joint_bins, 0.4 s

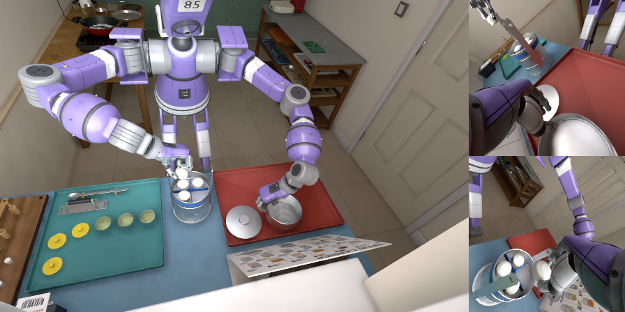R joints 127 44 -103 100 131 -51 -77, 489 -45 260, 22 18 -96, -38 92 9, 19, tips 15 23 124, 15 70 125, 7 45 62, -10 43 55. L joints 105 43 -96 60 117 -73 -93, 553 267 93, 4 17 -98, 20 96 18, 22, tips 15 -28 124, 21 -66 125, 4 -65 125, -12 -66 122. Torso joints 417. Base. Camera 990 -51 879, -65 22 -73, 22 97 10

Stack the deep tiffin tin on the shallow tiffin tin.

97 86 138 78 136 97 69 12 128 128 128 128 128 128 128 128 128 128 128 128 129 129 128 130 128 128 129 58 128 128 128 128 128 128 128 128 128 128 128 128 127 128 128 128
